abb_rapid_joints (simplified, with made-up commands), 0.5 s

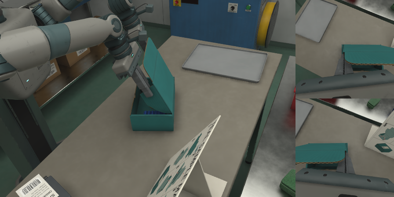R joints 123 29 -115 108 -86 66 -101, 647 -110 1024, 38 5 -93, -2 -100 -6, 2. L joints 122 25 -111 111 93 -74 99, 621 92 1024, 37 5 -93, 27 -96 6, 2. Torso joints 619. Base. Camera 859 -786 1580, -24 73 -64, 97 23 -10
T_ROB_R: MoveAbsJ [123.3,29.0,-114.6,108.3,-85.8,66.2,-101.4], v10, fine, tool0;
T_ROB_R: g_MoveTo 1.8;
T_ROB_L: MoveAbsJ [122.1,25.2,-110.7,110.7,92.5,-74.1,99.2], v10, fine, tool0;
T_ROB_L: g_MoveTo 1.8;
Set_torso [619.0];
Set_base [0.0,0.0,0.0];

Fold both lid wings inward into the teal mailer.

T_ROB_R: MoveAbsJ [122.4,32.4,-119.5,129.2,-119.7,64.8,-77.3], v200, fine, tool0;
T_ROB_R: g_MoveTo 0.0;
T_ROB_L: MoveAbsJ [123.0,21.8,-117.3,129.3,66.5,-76.5,121.9], v150, fine, tool0;
T_ROB_L: g_MoveTo 0.0;
